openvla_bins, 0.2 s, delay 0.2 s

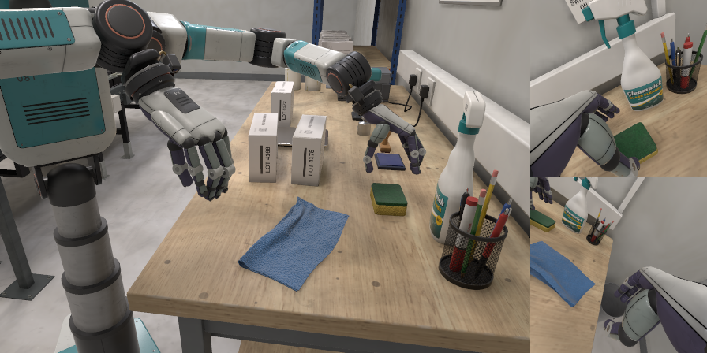R -88 7 548, 0 91 42, 89 19 -41, 42, tips 15 19 122, 21 76 123, 4 76 123, -12 76 119, -28 78 107. L 272 -19 814, -3 98 17, -99 -5 12, 81, tips 15 0 122, 21 -95 122, 4 -96 123, -13 -96 120, -28 -95 102. Camera 1319, 0 -91 -42

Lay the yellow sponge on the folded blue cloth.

128 128 128 128 128 128 114 128 128 128 128 128 128 128 128 128 128 128 128 128 128 128 128 128 128 128 128 128 223 128 128 128 128 128 128 128 128 128 128 128 128 128 128 128
